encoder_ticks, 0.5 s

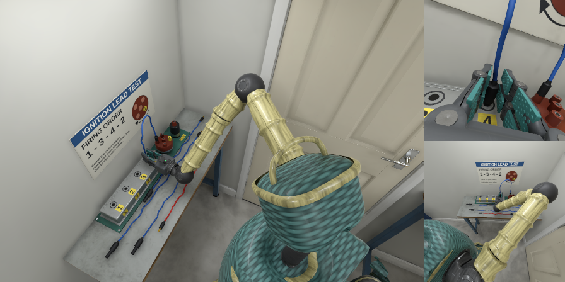R joints 110 17 36 116 -11 74 -38, 807 24 114, 94 31 -10, 31 -95 -1, 19. Torso joints 671. Base. Camera 31 272 1129, 49 -42 -76, -62 -78 3
3304,2237,2456,3366,1920,2885,1614,19,671,0,0,2048

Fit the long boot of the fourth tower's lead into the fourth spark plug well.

3287,2233,2450,3353,1927,2859,1619,0,670,0,0,2048
